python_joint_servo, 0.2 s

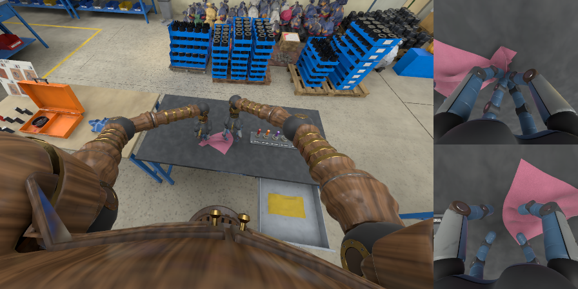R joints 7 64 -98 49 81 -78 2, 716 -15 844, -22 -5 -98, 72 67 -19, 85, tips 0 -49 179, 49 0 179, -3 55 180, -49 0 179. L joints 41 59 -103 84 57 -79 3, 680 197 852, 1 6 -100, -67 74 4, 0, tips 0 12 177, 20 2 179, 2 -3 181, -10 2 181. Torso joints 516. Base. Camera 107 13 1744, 50 7 -86, 15 -99 0
right.servo_j([0.127, 1.114, -1.702, 0.853, 1.416, -1.364, 0.039])
right.gripper.move(0.085)
right.move_thumb(0.000, -0.049, 0.179)
right.move_index(0.049, 0.000, 0.179)
right.move_middle(-0.003, 0.055, 0.180)
right.move_ring(-0.049, 0.000, 0.179)
left.servo_j([0.718, 1.035, -1.794, 1.473, 0.991, -1.371, 0.053])
left.gripper.move(0.000)
left.move_thumb(0.000, 0.012, 0.177)
left.move_index(0.020, 0.002, 0.179)
left.move_middle(0.002, -0.003, 0.181)
left.move_ring(-0.010, 0.002, 0.181)
torso.move(0.516)
base.move(0.000, 0.000, 0.000)

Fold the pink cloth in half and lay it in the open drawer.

right.servo_j([0.222, 1.135, -1.778, 1.066, 1.348, -1.319, 0.188])
right.gripper.move(0.078)
right.move_middle(0.000, 0.049, 0.179)
left.servo_j([0.719, 1.035, -1.794, 1.474, 0.991, -1.371, 0.052])
left.move_thumb(0.000, 0.000, 0.170)
left.move_index(-0.001, 0.000, 0.166)
left.move_middle(0.000, 0.020, 0.166)
left.move_ring(0.016, 0.000, 0.164)
